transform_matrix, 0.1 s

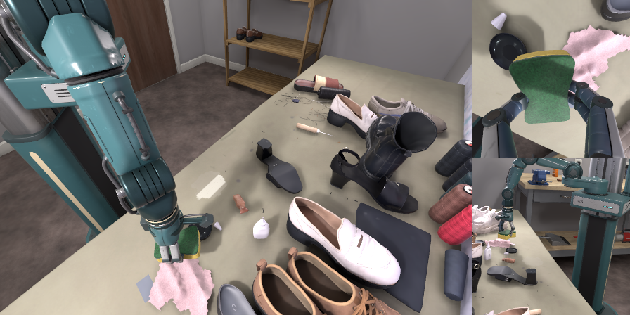R 299 -407 80, 0 1 -100, -5 -100 -1, 39, tips 0 -31 123, 10 23 124, -10 22 124. Camera 402 -640 563, 10 71 -70, 99 -14 -1
matrix: 0.999 -0.053 0.004 0.299 -0.053 -0.999 0.005 -0.407 0.003 -0.006 -1.000 0.080; gripper: 0.039; thumb: 0.000 -0.031 0.123; index: 0.010 0.023 0.124; middle: -0.010 0.022 0.124

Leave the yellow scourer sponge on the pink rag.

matrix: 0.983 -0.183 0.002 0.293 -0.183 -0.983 -0.003 -0.452 0.002 0.003 -1.000 0.071; gripper: 0.024; thumb: 0.000 -0.024 0.122; index: 0.010 0.017 0.123; middle: -0.010 0.015 0.123
